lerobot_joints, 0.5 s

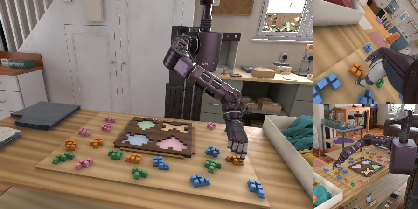R joints 83 40 -112 81 46 -53 87, 607 -230 50, 0 0 -100, 93 -37 0, 38, tips 12 5 104, 12 75 106, 5 36 62, -8 34 56, -18 33 50. Torso joints 698. Base. Camera 992 -727 444, -85 39 -36, 41 91 3
{"j1.pos": 83.4, "j2.pos": 39.8, "j3.pos": -112.5, "j4.pos": 80.9, "j5.pos": 46.4, "j6.pos": -53.4, "j7.pos": 87.2, "grip.pos": 48, "thumb_x.pos": 12.2, "thumb_y.pos": 4.6, "thumb_z.pos": 104.3, "index_x.pos": 12.4, "index_y.pos": 74.9, "index_z.pos": 105.6, "middle_x.pos": 5.2, "middle_y.pos": 36.4, "middle_z.pos": 62.2, "ring_x.pos": -8.4, "ring_y.pos": 33.7, "ring_z.pos": 55.5, "little_x.pos": -18.0, "little_y.pos": 32.8, "little_z.pos": 50.3, "t1.pos": 697.8, "forward.pos": 0.0, "left.pos": 0.0, "turn_left.pos": 0.0}

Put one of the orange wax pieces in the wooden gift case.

{"j1.pos": 82.2, "j2.pos": 39.5, "j3.pos": -112.4, "j4.pos": 80.1, "j5.pos": 45.4, "j6.pos": -52.7, "j7.pos": 87.7, "grip.pos": 29, "thumb_x.pos": 12.2, "thumb_y.pos": 18.7, "thumb_z.pos": 104.3, "index_x.pos": 12.4, "index_y.pos": 63.9, "index_z.pos": 105.6, "middle_x.pos": 5.2, "middle_y.pos": 36.4, "middle_z.pos": 62.3, "ring_x.pos": -8.4, "ring_y.pos": 33.8, "ring_z.pos": 55.2, "little_x.pos": -17.8, "little_y.pos": 32.9, "little_z.pos": 50.3, "t1.pos": 697.8, "forward.pos": 0.0, "left.pos": 0.0, "turn_left.pos": 0.0}
